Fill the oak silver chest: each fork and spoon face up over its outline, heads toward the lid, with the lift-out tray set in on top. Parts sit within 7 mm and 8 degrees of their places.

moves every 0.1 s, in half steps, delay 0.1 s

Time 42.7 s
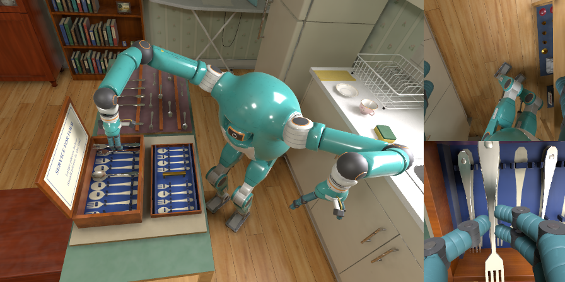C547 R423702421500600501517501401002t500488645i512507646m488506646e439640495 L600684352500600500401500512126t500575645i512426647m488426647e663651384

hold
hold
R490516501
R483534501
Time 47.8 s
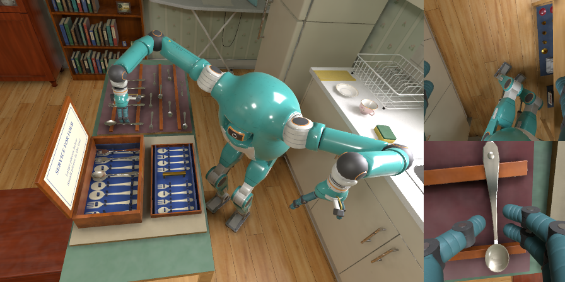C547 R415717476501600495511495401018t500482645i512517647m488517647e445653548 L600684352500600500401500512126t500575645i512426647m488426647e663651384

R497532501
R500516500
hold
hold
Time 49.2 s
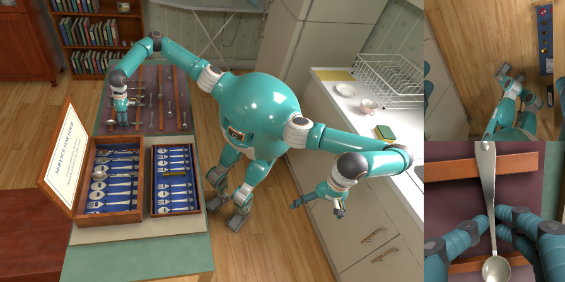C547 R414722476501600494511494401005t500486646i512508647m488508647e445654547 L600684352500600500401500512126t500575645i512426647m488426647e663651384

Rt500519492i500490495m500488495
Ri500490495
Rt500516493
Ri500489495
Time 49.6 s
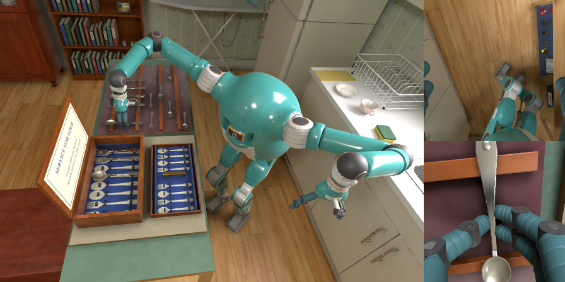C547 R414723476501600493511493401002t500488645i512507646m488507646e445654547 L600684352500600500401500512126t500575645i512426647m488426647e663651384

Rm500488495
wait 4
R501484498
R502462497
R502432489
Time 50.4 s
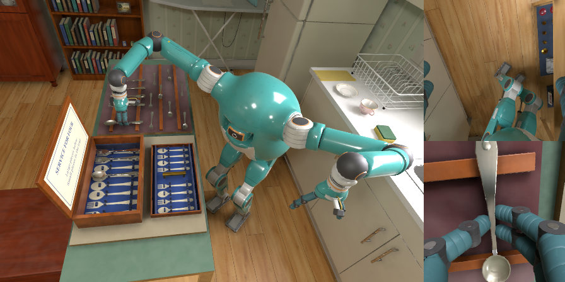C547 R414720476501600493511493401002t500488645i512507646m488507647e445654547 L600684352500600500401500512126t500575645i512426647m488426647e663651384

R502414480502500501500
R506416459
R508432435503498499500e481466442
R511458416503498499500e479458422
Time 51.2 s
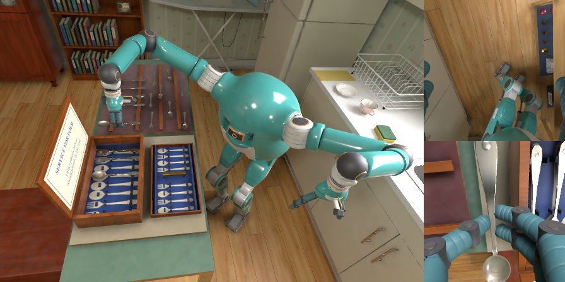C547 R418699448501600496512496401002t500488645i512507646m488507647e440643525 L600684352500600500401500512126t500575645i512426647m488426647e663651384

R514500394e500482395
R514502394502498501500e507486395
R514502394e511494392
R513504396502498501500e516502391
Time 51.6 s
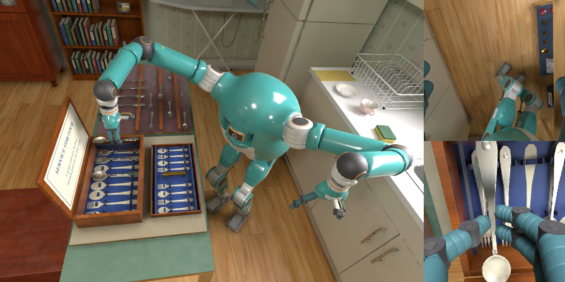C547 R422699424501600499513499401002t500488645i512507646m488507647e439639501 L600684352500600500401500512126t500575645i512426647m488426647e663652384

R515508397e522512390
R515510397502500501500e530520387
R514508399e538526390
R511508416e539522407
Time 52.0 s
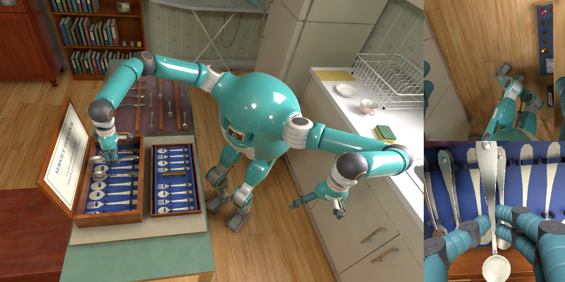C547 R425701402501600501514500401002t500488645i512507646m488507647e444641476 L600684352500600500401500512126t500575645i512426647m488426647e663651384

R508508440e532522431
R502502469
hold
hold
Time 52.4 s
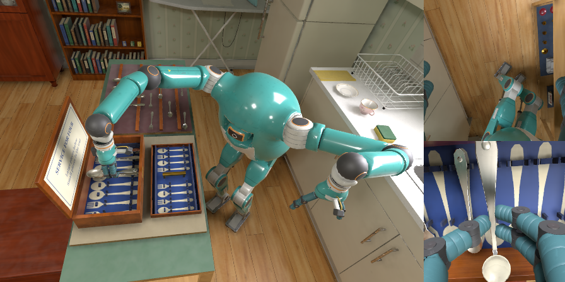C547 R427702390501600500514500401002t500488645i512507646m488507647e451646461 L600684352500600500401500512126t500575645i512426647m488426647e663652384

hold
hold
hold
R493518500500500504500
R488536500500500507500
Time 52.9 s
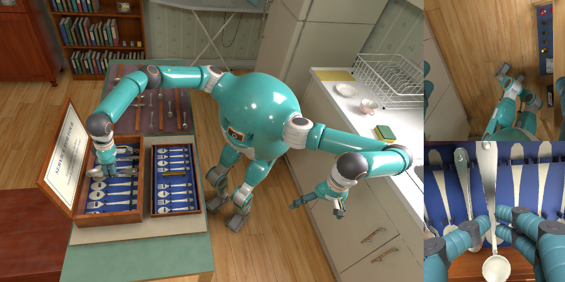C547 R426702391501600500514500401002t500488645i512507646m488507647e451646461 L600684352500600500401500512126t500575645i512426647m488426647e663652384

R493554500499500506500
R497560501500500504500
R500556500
R501546498e497516498
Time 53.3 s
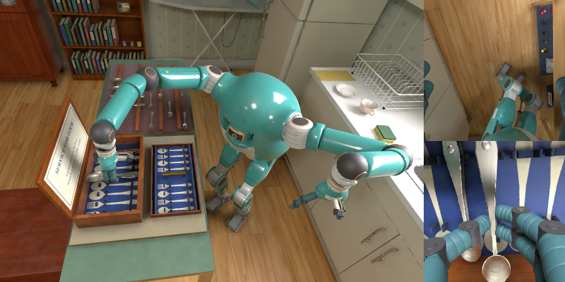C547 R425712391496600500514500401002t500488645i512507646m488507647e449650462 L600684352500600500401500512126t500575645i512426647m488426647e663652384

R503530499e500504500
R502518501
R500508500
hold
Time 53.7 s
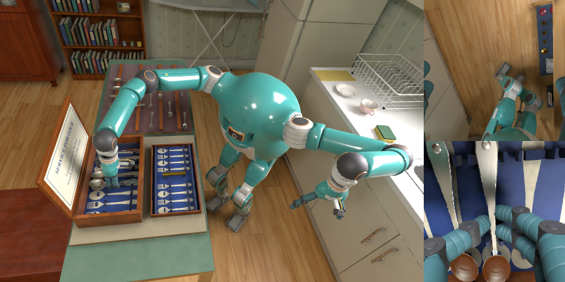C547 R425720391496600500514501401002t500488645i512507646m488507647e448652462 L600684352500600500401500512126t500575645i512426647m488426647e663651384

R500500500
hold
Rt500511496i500491496m500490496
Rt500504499i500497499m500497499
Rt500499500i500501500m500501500
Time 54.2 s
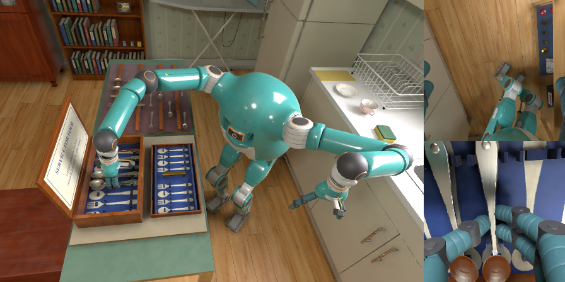C547 R425720391496600500514501401002t500488645i512507646m488507647e448652462 L600684352500600500401500512126t500575645i512426647m488426647e663651384

Rt500498499i500502500m500502500
Rt500497499i500503500m500503500
Rt500496500i500504500m500504500
Rt500496500i500506500m500507500
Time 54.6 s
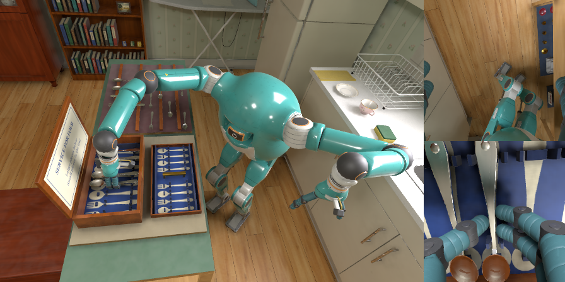C547 R425720391496600500514501401007t500485645i512509646m488509647e448652462 L600684352500600500401500512126t500575645i512426647m488426647e663651384

Rt500499500
Ri500504500
hold
hold
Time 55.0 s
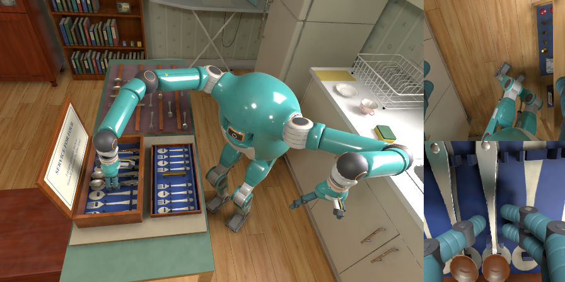C547 R425720391496600500514501401016t500483645i512515646m488516647e448652462 L600684352500600500401500512126t500575645i512426647m488426647e663651384

hold
R500496500
R500474500
R498448499
R500420500
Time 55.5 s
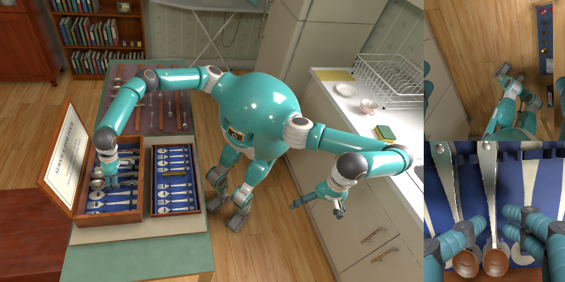C547 R425716391496600500514500401016t500483645i512516646m488516647e448651462 L600684352500600500401500512126t500575645i512426647m488426647e663651384

R501404503
R498408520500506500500
R493428543500514500500e495454539
R487454572500534500500e480454569
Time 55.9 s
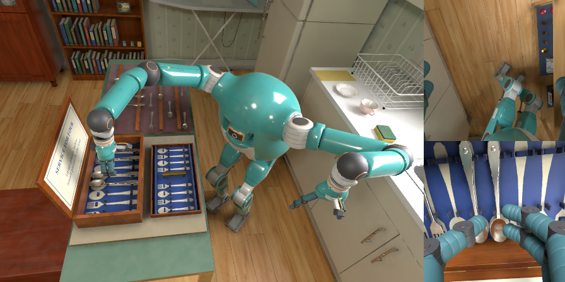C547 R424697393496600500511500401016t500483645i512516646m488516647e450644464 L600684352500600500401500512126t500575645i512426647m488426647e663651384

R487476592501552498500e471462592
R485490598501564498500e472472597
R486498597501568498500e478480592
R487502595501570498500e483486590
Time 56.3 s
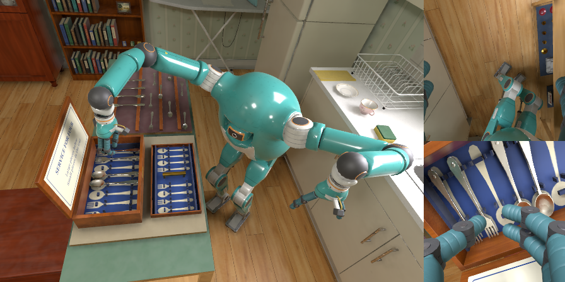C547 R421692413496600501470500404016t500483645i512516646m488516647e445635482 L600684352500600500401500512126t500575645i512426647m488426647e663651384

R486500594501570498500
R485500596501570498500
R485500596501572498500e488514591
R487500595501572498500e491522590
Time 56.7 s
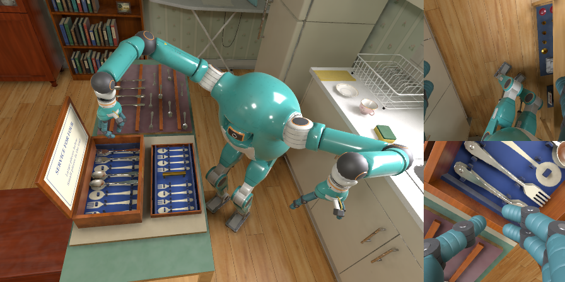C547 R418692434498600502426500433016t500483645i512516646m488516647e442634502 L600684352500600500401500512126t500575645i512426647m488426647e663651384

R486500594500570500500e493528589
R486498594500570500500
R486500594500570500500
R486500594500570500500
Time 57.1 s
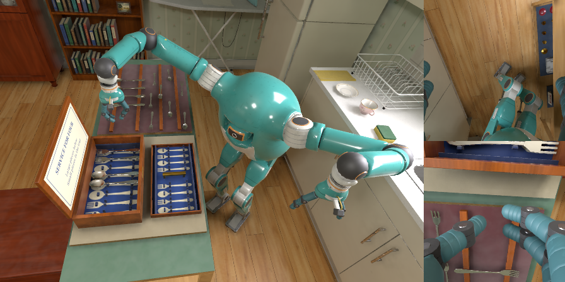C547 R415692455500600502402500481016t500483645i512516646m488516647e440639522 L600684352500600500401500512126t500575645i512426647m488426647e663651384

R486500594500570500500
R486500594501570498500
R486502594501570498500
R486508594500570500500
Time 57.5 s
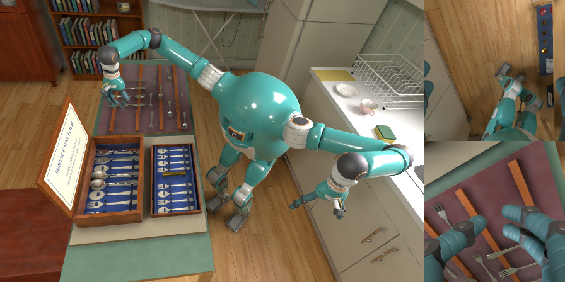C547 R412692476501600501406500533016t500483645i512516646m488516647e443647540 L600684352500600500401500512126t500575645i512426647m488426647e663651384

R487512595500570500500
R486516594500570500500
R485522591502570501500e536530557
R486528590502570501500e537522550
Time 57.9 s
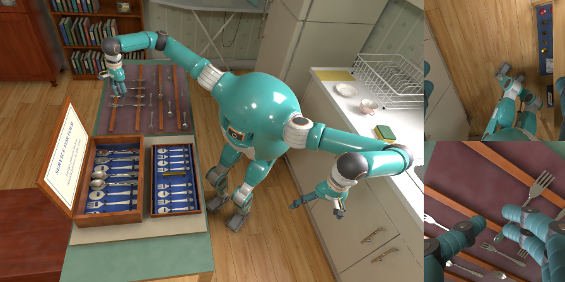C547 R409695497501600500436501577016t500483645i512516646m488516647e450656555 L600684352500600500401500512126t500575645i512426647m488426647e663651384

R488532591502568501500
R487538592500560500500
R486542590500548500500
R487538576502528501500
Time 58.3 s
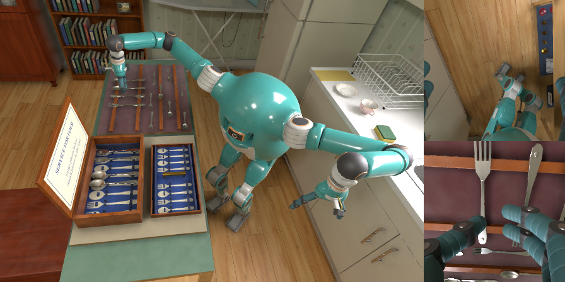C547 R406703518501600499480501598016t500483645i512516646m488516647e459661566 L600684352500600500401500512126t500575645i512426647m488426647e663652384

R492530556502512501500
R496516530e516496512
hold
hold
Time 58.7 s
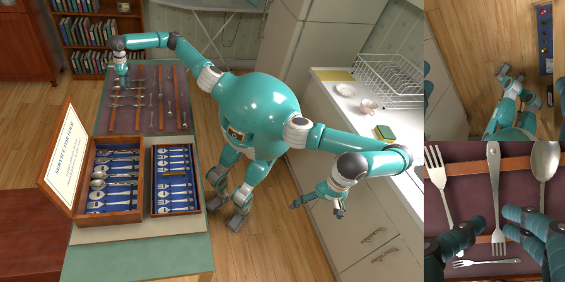C547 R405709528500600500489500599016t500483645i512516646m488516647e465663571 L600684352500600500401500512126t500575645i512426647m488426647e663651384

hold
R500518500504500500500t500499500i500501500m500501500
R499538502507500500500
R500552500509500501500
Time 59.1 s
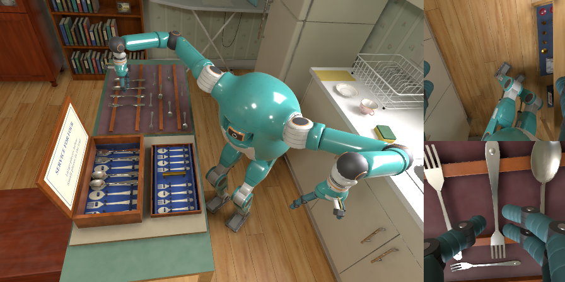C547 R405711528500600502489498599017t500483645i512516646m488516647e465662571 L600684352500600500401500512126t500575645i512426647m488426647e663651384

R502556501508500502500
R502544501
R500528500
R500512500500500500500
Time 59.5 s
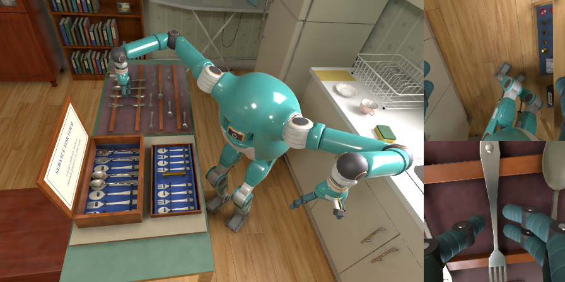C547 R405721528499600507489493599018t500482645i512517647m488517647e464662571 L600684352500600500401500512126t500575645i512426647m488426647e663651384

R500504500
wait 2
Rt500504500i500496500m500495500
R500502500t500505500i500495500m500494500
Ri500495500
